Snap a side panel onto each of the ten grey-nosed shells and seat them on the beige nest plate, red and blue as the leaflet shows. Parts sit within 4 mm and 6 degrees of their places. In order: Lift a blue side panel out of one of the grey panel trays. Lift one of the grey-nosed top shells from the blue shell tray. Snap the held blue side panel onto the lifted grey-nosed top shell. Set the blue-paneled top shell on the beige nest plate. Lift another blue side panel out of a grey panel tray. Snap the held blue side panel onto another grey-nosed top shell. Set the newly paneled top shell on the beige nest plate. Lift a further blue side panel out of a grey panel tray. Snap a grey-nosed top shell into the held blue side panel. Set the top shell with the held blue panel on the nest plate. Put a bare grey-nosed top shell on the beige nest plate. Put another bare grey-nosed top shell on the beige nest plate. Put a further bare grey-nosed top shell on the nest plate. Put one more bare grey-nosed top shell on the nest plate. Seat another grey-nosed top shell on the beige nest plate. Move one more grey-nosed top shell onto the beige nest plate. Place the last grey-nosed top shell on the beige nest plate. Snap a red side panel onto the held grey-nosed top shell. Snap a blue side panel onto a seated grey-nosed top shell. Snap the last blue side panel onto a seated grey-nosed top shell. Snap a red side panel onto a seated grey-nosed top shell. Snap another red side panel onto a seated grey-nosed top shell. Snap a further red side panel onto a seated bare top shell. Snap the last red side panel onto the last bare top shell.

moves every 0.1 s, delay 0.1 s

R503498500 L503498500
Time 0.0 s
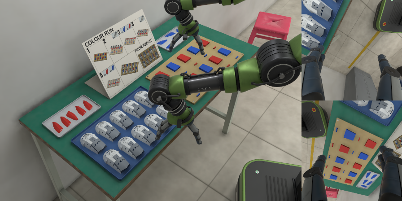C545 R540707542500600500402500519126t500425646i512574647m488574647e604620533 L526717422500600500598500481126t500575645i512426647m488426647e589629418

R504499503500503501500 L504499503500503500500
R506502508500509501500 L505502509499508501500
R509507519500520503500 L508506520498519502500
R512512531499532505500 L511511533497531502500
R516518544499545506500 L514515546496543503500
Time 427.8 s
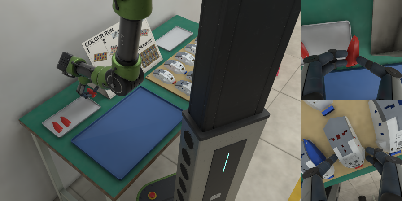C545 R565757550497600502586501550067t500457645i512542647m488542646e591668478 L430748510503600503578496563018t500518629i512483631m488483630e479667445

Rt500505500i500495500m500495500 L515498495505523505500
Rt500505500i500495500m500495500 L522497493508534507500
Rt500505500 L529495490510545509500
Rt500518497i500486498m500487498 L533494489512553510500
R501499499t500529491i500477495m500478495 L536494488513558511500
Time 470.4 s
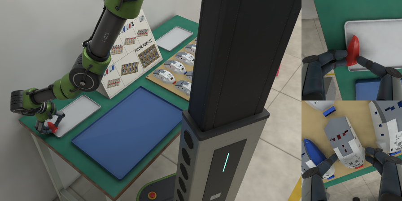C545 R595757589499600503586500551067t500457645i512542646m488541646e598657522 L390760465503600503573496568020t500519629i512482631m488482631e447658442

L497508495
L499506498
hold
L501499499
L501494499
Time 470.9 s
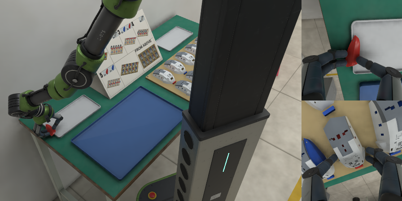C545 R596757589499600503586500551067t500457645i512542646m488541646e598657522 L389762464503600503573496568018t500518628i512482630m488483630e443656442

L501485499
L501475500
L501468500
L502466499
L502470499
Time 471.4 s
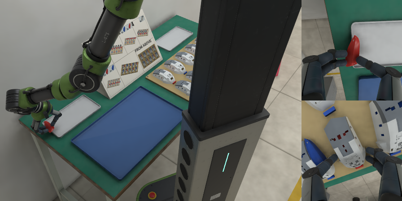C545 R595757589499600503586500551067t500457645i512542646m488541646e598657522 L389753464503600503573496568018t500518628i512482630m488483630e451660441

L501477499
hold
hold
hold
hold
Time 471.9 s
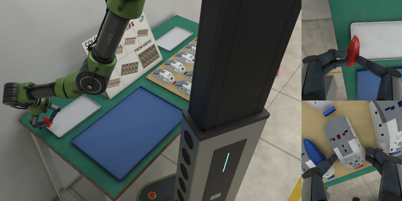C545 R595757589499600503586500551067t500457645i512542646m488541646e598657522 L389748464503600502573496568018t500518628i512482630m488483630e454661441

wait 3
R501499499
hold
hold
R501500499t500504500i500496500m500496500 L505499503501505502500
Rt500505500i500495500m500495500 L512498509502511503500
Rt500505500i500495500 L524498518503521506500
Rt500505500i500495500m500495500 L534497528505531509500
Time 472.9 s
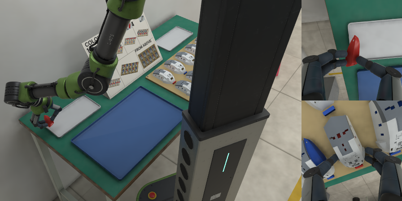C545 R596757589499600503586500551060t500461645i512539646m488538646e598657522 L392748466501600504580497560018t500518628i512482630m488483630e458662441

Rt500506500 L546497537506541511500
Rt500518496i500486498m500486498 L554496544507549513500
R501498499t500529491i500477495m500478495 L559496548508554514500
R501496499t500529491i500476495m500476495 L561496550508557515500
R500492499t500527492 L562496550509558515500
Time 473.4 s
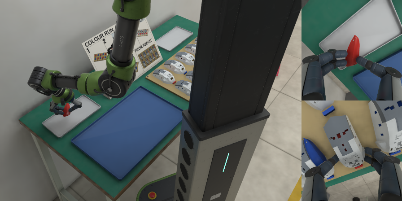C545 R596757588499600503586500551054t500465644i512537646m488536646e598658522 L411746484489598516599511502018t500518628i512482630m488483630e476667442

R500487499t500523494i500478495m500478496 L562496550509558515500
R500479499t500521495i500479496m500480496 L562496550509558515500
R499471499t500520496i500481497m500482497 L561496550509558515500
R496466495502497500500t500519496i500482497 L560496550508558515500
R491466491504493499500t500518496m500483497 L560496550509558515500
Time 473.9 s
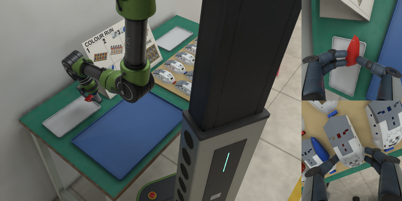C545 R596749589499600504586499551055t500465645i512537647m488536646e597660517 L434745505489593535568533435018t500518628i512482630m488483630e488668437

R483473483507488498500i500483497m500484497 L560495550509558515500
R476482477510483497500t500518496 L559494548509558514500
R470490472512479496500i500484497 L559492545509557511500
R467495469513476496500 L558490541509557507500
R466497468514474496500 L557487537509557503500
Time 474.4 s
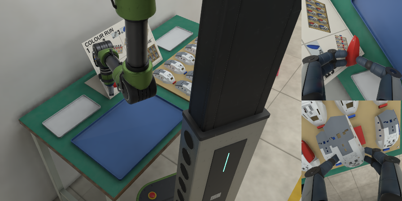C545 R587742581500599516572489568055t500464645i512537646m488536646e592666500 L457743524506587548498548413018t500518628i512482630m488483630e490668436

R465498467515474496500 L556485533508557500500
R465497468515474496500t500517497 L555483530507557498500
R465495468515474495500 L555482529506557497500
R464492470516474495500 L556480529506557496500
R464490471516475495500m500485498 L556480529506557496500
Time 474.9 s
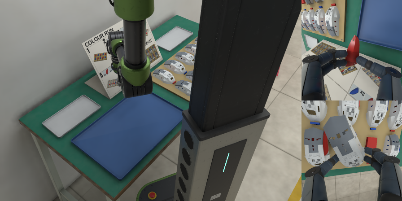C545 R573740569497594535544469585055t500464645i512537646m488536646e591668479 L480736538542583537440556443018t500518628i512482630m488483630e487667444

R463488472516475496500 L557481529505556495500
R464486473516476496500 L557481529505556496500
R466486475516477496500 L557480530506556496500
R470487477514479497500 L557480530506557496500
R476490482511483498500 L558480530506557496500
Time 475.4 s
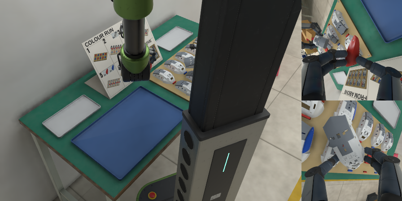C545 R560735559488585552514449585055t500464645i512537646m488536646e596666464 L502729549562578502422562503018t500518628i512482630m488483630e487664462

R483493487508488499500 L559480530506557496500
R490496492505493499500 L559480530506557496500
L559480530506556496500
L558481528506555496500
L557483525505552496500
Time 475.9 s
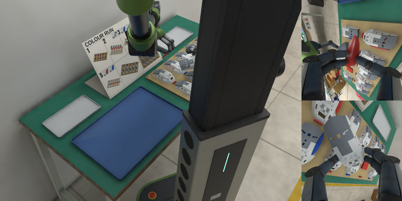C545 R555734556484581556504443582055t500464645i512537646m488536646e599665461 L524722561552576461450563559018t500518628i512482630m488483630e495653487

L551490517505545497500
L544498509504536497500
L533508498503525498500
L523514491502515499500
L514515488
